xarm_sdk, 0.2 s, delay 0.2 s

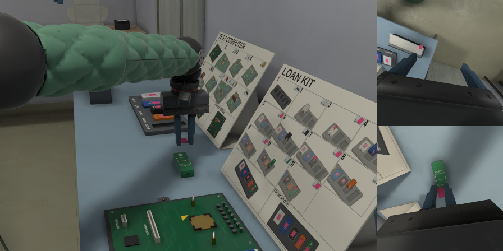R 685 -408 78, 0 1 -100, -98 19 0, 19. L 532 518 358, 0 0 -100, 0 100 0, 110. Camera 323 -1234 466, 38 85 -36, 91 -41 0
right.set_servo_cartesian([684.7, -407.6, 78.2, 179.8, 0.3, -101.0])
right.set_gripper_position(149)
left.set_servo_cartesian([531.9, 518.1, 358.2, -180.0, -0.1, -180.0])
left.set_gripper_position(850)

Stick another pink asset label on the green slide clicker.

right.set_servo_cartesian([680.8, -415.7, 62.2, 180.3, 0.1, -101.5])
right.set_gripper_position(112)
left.set_servo_cartesian([531.9, 518.4, 358.0, -179.9, -0.1, -180.0])
